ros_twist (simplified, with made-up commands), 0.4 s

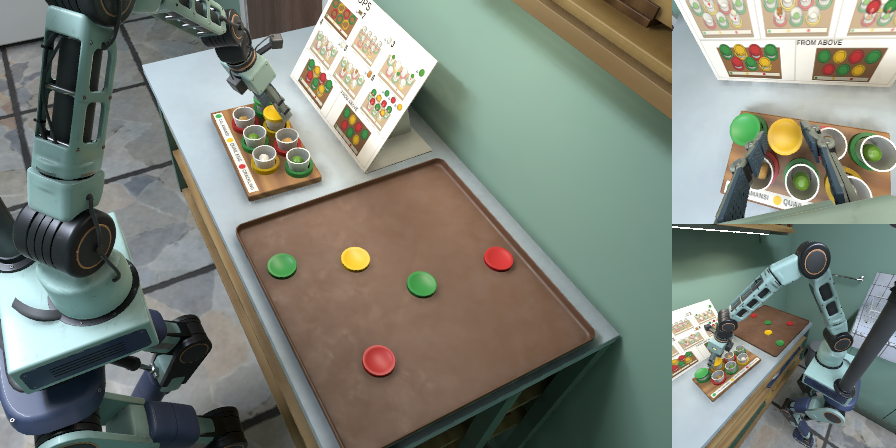R 507 348 91, 41 16 -90, 36 -93 0, 58. Base. Camera 135 -652 918, 31 57 -76, 89 -45 4

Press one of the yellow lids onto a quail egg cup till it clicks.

twist: {linear: {x: 0.001, y: -0.002, z: -0.019}, angular: {x: 0.00, y: 0.00, z: 0.00}}
gripper: {position: 0.073}
cmd_vel: {linear: {x: 0.000, y: 0.000}, angular: {z: 0.000}}
